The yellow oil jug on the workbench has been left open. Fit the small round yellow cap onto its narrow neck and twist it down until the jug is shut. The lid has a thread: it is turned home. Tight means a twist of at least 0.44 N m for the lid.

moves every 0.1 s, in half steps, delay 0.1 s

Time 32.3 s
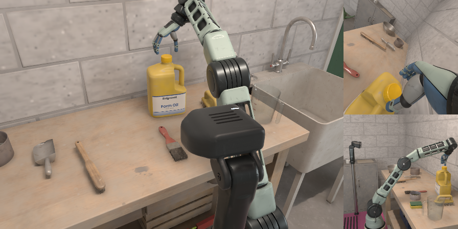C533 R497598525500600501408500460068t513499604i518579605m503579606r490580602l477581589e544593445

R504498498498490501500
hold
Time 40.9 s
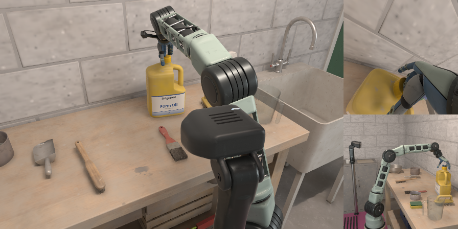C533 R492608527501600500503500600061t508482600i525584605m504528574r487585602l477581589e537577406

hold
R500492500500500500500t505513505i493499500m500529527r502499500l500503498
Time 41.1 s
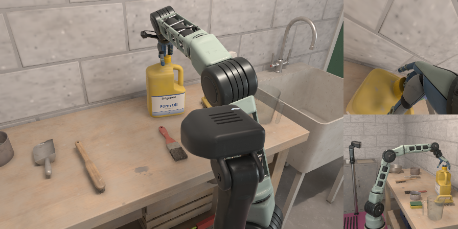C533 R492608527501600500503500600062t508482600i526585605m504528573r487585602l477581589e537577406

R499464498498500501500t505508504i492505499m499579527r502504500l500507496
R501440497501498502500m498582516
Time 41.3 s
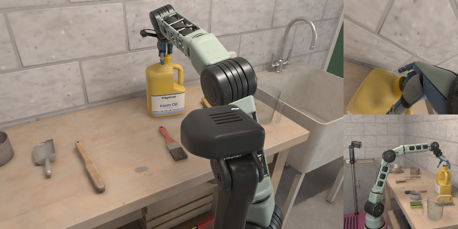C533 R492604527501600500503500600066t511489603i520585605m504551599r489586602l477582589e537578407

R506430490509490504500t502500500m497564496r501504500
R511422477520482508500m499514496
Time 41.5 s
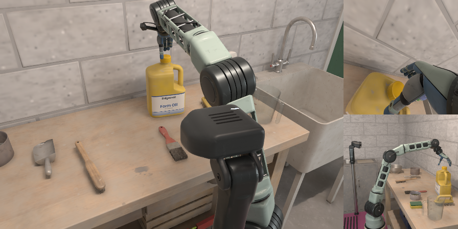C533 R492597526500600503500497600081t512490603i518589604m502608599r489589602l477585587e538577407

R521426458524476508500m501486505
R529442443524476508500m502480508
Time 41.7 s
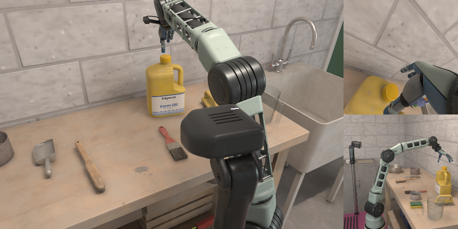C533 R494589523496599512491488599081t513490603i518589604m502605601r490590602l477585587e546574401

R536458433524476508500m501485504
R537472428524476508500
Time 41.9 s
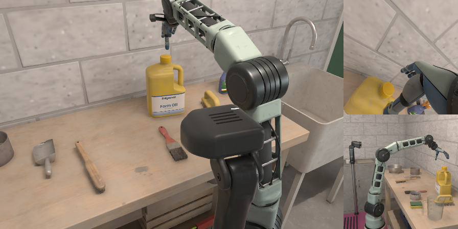C533 R498584516492598520483479596081t513489603i518589604m503593605r490590602l477586587e558571393

R540482424524476508500
R541488426523476506500
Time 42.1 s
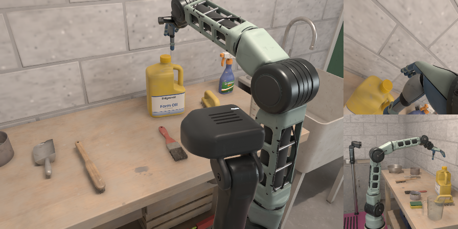C533 R502582508487595528475469592081t513490603i518589604m503590605r490590602l477586587e572570386

R534494434521480505500
R526498449516484505500
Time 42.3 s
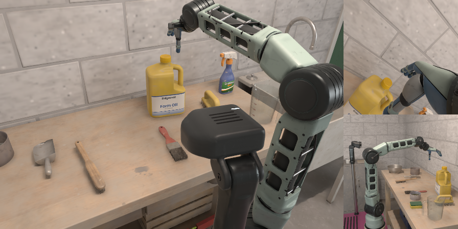C533 R505582501482592535468461587081t513490603i518589604m503590605r490590602l477586587e584571380

R514498470
hold
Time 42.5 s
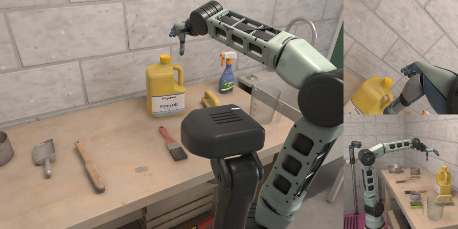C533 R507582498480591537466458584081t513490603i518589604m503590605r490590602l477586587e590572377

hold
hold
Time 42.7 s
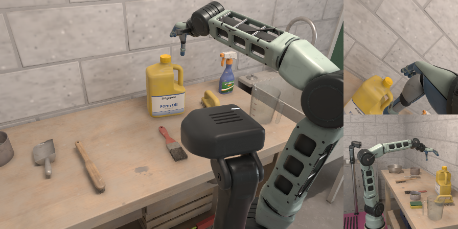C533 R507582498480591537466458584081t513490603i518589604m503590605r490590602l477586587e589572377

hold
hold
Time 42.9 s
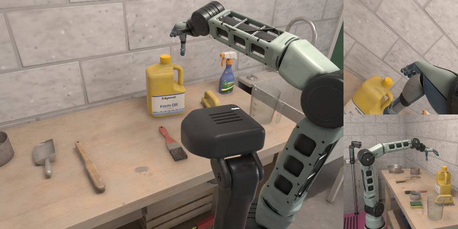C533 R507582498480591537466458584081t513490603i518589604m503590605r490590602l477586587e589572377

R501498497
R502498499
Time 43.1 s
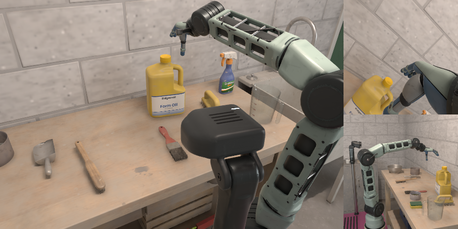C533 R507582498480591537466458584081t513490603i518589604m503590605r490590602l477586587e589572377

hold
hold
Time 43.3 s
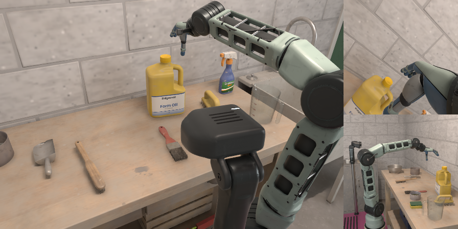C533 R507582498480591537466458584081t513490603i518589604m503590605r490590602l477586587e589572377

hold
hold
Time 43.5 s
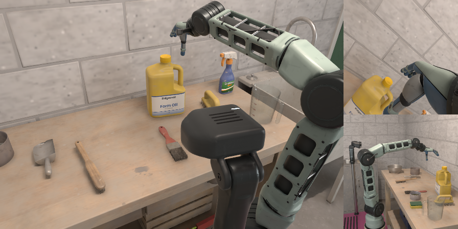C533 R507582498480591537466458584081t513490603i518589604m503590605r490590602l477586587e589572377

hold
hold
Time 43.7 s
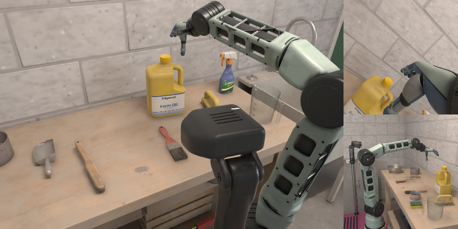C533 R507582498480591537466458584081t513490603i518589604m503590605r490590602l477586587e589572377

hold
hold
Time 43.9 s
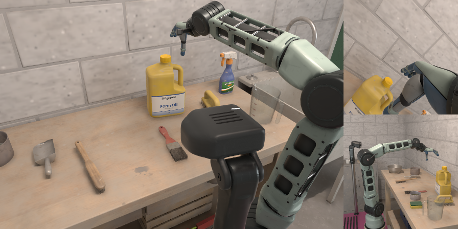C533 R507582498480591537466458584081t513490603i518589604m503590605r490590602l477586587e589572377

hold
hold
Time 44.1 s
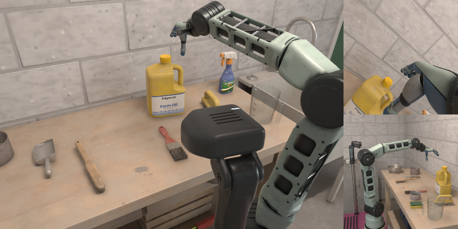C533 R507582498480591537466458584081t513490603i518589604m503590605r490590602l477586587e589572377

hold
hold
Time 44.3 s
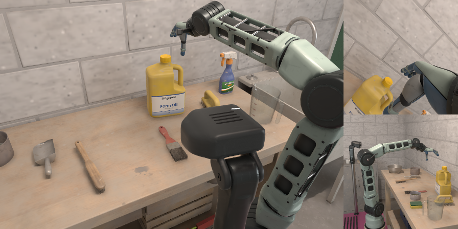C533 R507582498480591537466458584081t513490603i518589604m503590605r490590602l477586587e589572377

hold
hold
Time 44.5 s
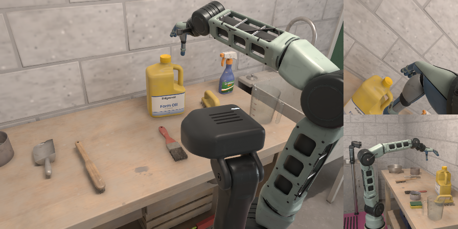C533 R507582498480591537466458584081t513490603i518589604m503590605r490590602l477586587e589572377

hold
hold
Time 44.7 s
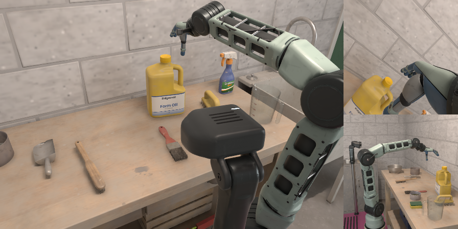C533 R507582498480591537466458584081t513490603i518589604m503590605r490590602l477586587e589572377

hold
hold
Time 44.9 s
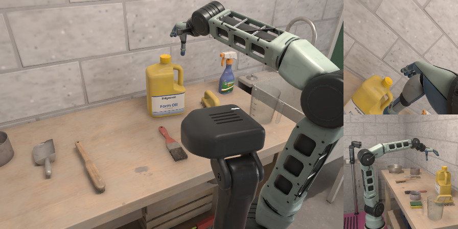C533 R507582498480591537466458584081t513490603i518589604m503590605r490590602l477586587e589572377

hold
hold
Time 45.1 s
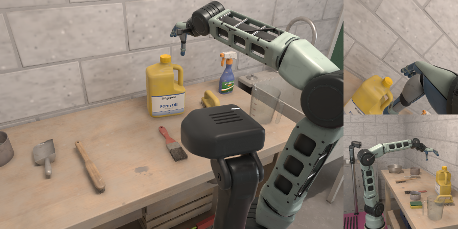C533 R507582498480591537466458584081t513490603i518589604m503590605r490590602l477586587e589572377

done
